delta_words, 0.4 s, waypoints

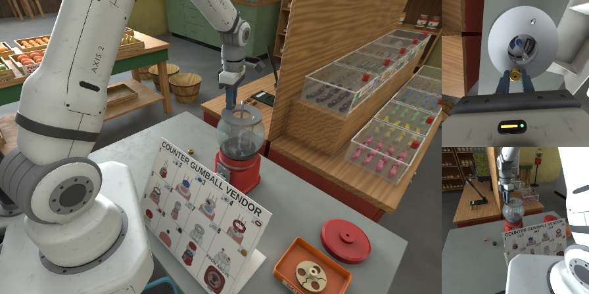R 43 392 722, 0 100 0, -40 0 -92, 23. Base. Camera 722, 1 63 78, 100 -2 0

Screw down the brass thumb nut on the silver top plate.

R right 0 cw 56 close 23 B500500500
